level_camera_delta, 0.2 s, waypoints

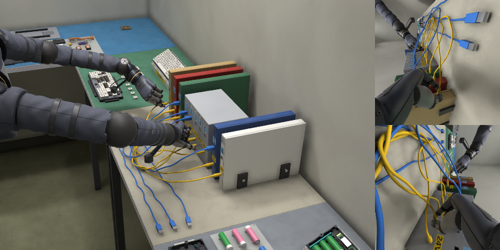R 19 919 1433, 71 65 29, -38 0 92, 0, tips 15 36 125, 16 57 127, 6 44 67, -10 42 59, -21 40 54. L -99 920 1755, 75 64 18, -24 0 97, 0, tips 14 -39 124, 15 -61 126, 7 -43 67, -10 -41 60, -21 -40 54. Base. Camera 983, 0 50 86, 100 -1 0

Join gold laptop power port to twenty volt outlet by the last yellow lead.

R500500500t502512496i502489496m500500499r500500499l500501499 L501501500500500501501t500492498i502510497m500499498r499499498l500499499 B500500500
